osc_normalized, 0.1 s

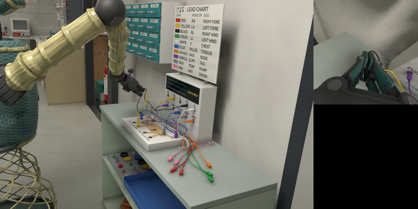R 763 -24 913, 77 29 -57, 35 -94 0, 3. Base. Camera 55 -1498 1328, 47 84 -29, 88 -48 4

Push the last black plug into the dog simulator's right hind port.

[-0.053, -0.007, -0.061, -0.008, -0.001, 0.028, 0.97, 0.000, 0.000, 0.000]
